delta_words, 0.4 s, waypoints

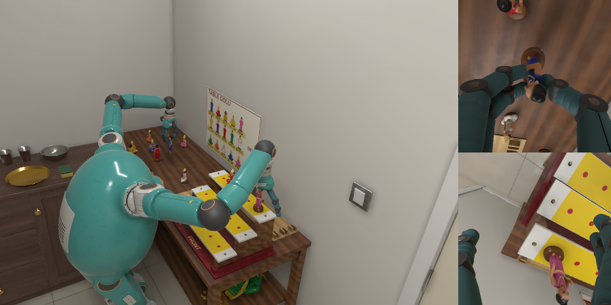R 153 768 1084, 1 100 1, -90 1 44, 126, tips 0 -75 145, 12 75 146, -12 74 146. L -295 904 1901, 0 100 1, 72 -1 69, 10, tips 0 14 145, 12 -14 146, -12 -13 147. Base. Camera 1907, 2 45 89, 100 -5 0

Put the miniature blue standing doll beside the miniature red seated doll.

R right 0t500499500i500500500m500500500 L right 68 up 49 near 125 ccw 1 close 10t500489496i500508497m500509497 B500500500
